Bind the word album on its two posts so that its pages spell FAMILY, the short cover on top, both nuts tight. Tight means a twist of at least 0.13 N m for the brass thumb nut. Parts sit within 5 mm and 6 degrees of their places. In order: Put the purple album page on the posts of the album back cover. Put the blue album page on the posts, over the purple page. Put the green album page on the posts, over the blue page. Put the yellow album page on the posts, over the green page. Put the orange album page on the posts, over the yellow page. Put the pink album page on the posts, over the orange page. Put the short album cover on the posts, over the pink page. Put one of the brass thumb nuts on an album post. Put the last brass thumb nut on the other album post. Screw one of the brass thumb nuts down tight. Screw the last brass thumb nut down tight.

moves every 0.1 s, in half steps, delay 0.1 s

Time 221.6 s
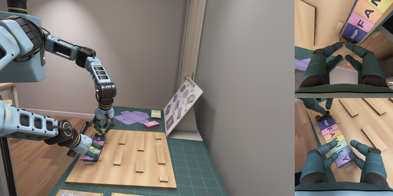C516 R451607413529569566589505455029t519478631i519523631m481522631r481477631e414522320 L451602451484595526415500447007t519512631i519489631m481489631r481511631e417522495

L492502488500348500500e485530532
L495502487500346500500e482532543
L499500485500346502500
L503500486500346500500
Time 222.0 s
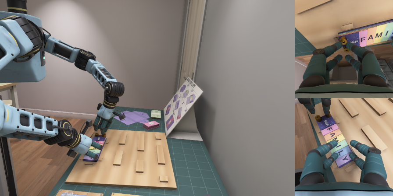C516 R450607413529569566589505455029t519478631i519523631m481522631r481477631e414522320 L449602449470595504485500401007t519512631i519489631m481489631r481511631e415527499

L505500487500346500500
Rm500503501 L509500488500346500500
L510500490500346502500
L514500493498346502500
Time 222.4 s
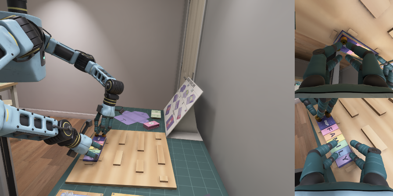C516 R450607413530569566589505455029t519478631i519523631m481522631r481477631e414522320 L450602446478595480566500424007t519512631i519489631m481489631r481511631e411531510

L515500495498346502500
L515500499498346500500e462526541
L516498501498346500500
Rm500503501 L513500505498346500500
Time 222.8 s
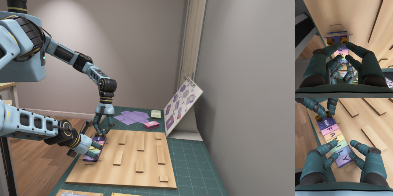C516 R450607413529569566589505455029t519478631i519523631m481522631r481477631e414522320 L453602445500595470600500501007t519512631i519489631m481489631r481511631e405534518

L512500509498346500500
L512500511498346500500
L509498514500346500500
Rr500499500 L507500516500346500500
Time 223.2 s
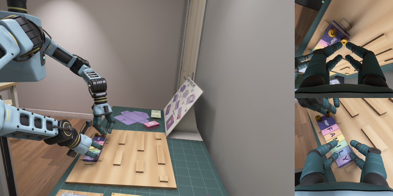C516 R450607413529569566589505455029t519478631i519523631m481523631r481478631e414522320 L456602446523595480565500576007t519512631i519489631m481489631r481511631e400540519

L502498517500346498500
L501502515500362498500
L497504512500394498500
L496508507500430500500e489528455
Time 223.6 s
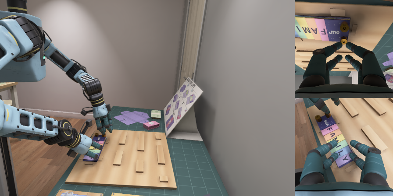C516 R450607413530569566589505455029t519478631i519523631m481522631r481477631e414522320 L457602449530595504486500599007t519512631i519489631m481489631r481511631e398547510

L497514505
L500516502502498500500
L500512498502534500500
Rm500504501 L501508494500574500500
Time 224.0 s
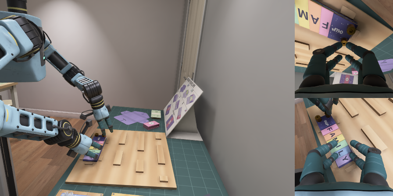C516 R450607413530569566589505455029t519478631i519523631m481522631r481477631e414522320 L457603450528595513458500591007t519512631i519489631m481489631r481511631e397551505

L500506490500612500500
L499506487500636500500i500499500
Rr500500501 L497506487500650500500
L493506486500654500500
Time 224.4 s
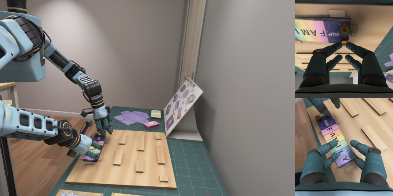C516 R450607413530569566589505455029t519478631i519523631m481523631r481477631e414522320 L457604448531595498508500600007t519512631i519489631m481489631r481511631e397547512

L490506488498658500500t500499501
L488506491498658500500
L485506495498658502500
L484506497498656502500i500500501
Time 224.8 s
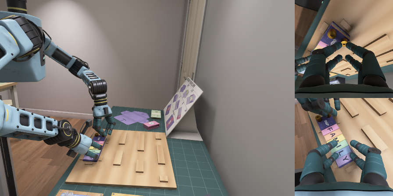C516 R450607413529569566589505455029t519478631i519523631m481523631r481478631e414522320 L455604445518595476581499559007t518512631i519488631m481489631r481511631e400540519

Rm500503502r500499501 L482506498498656502500
L483506502498656502500
L482506506498658502500
L485506511498658502500
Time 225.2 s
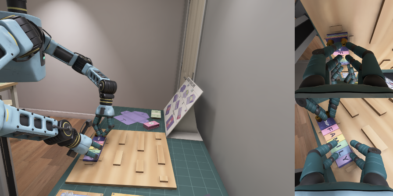C516 R450607413529569566589505455029t519478631i519523631m481523631r481478631e414522320 L452604444493596471597500477008t518511631i519488631m481489631r481511631e406535515

Rm500503501 L487506513498658502500
Rr500499500 L490506516498656502500i500501500
L492506517498656502500
L496506518500656502500
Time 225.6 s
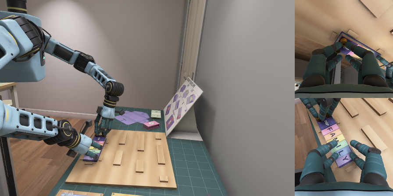C516 R450607413530569566589505455029t519478631i519523631m481523631r481478631e414522320 L450604446473595487545500411008t518511631i519488631m481489631r481511631e412531505

L500506518500658502500t501500500
L504506517502658502500
Rr500499501 L509506516502658502500i500502500
L511506515502656502500
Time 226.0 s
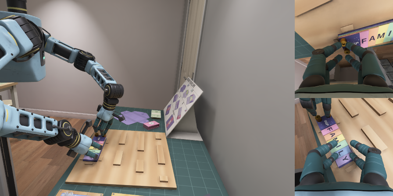C516 R450607413530569566589505455029t519478631i519523631m481523631r481477631e414522320 L450604450473595512461500408008t519511631i519487631m481489631r481511631e416527496

L513506513502656502500
L514506509502656502500t500500499
L517506506502658502500i500502500
L516506501502656502500
